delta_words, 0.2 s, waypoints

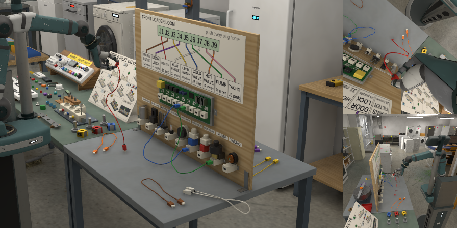R -266 580 2374, 83 34 44, -36 93 -5, 5, tips 18 32 125, 19 59 126, 7 45 62. Base. Camera 995, 0 33 94, 100 1 0

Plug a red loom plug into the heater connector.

R left 1 down 14 away 1 tipnear 1 ccw 1 tipleft 1 close 5t502518494i501481492m500500500 B500500500
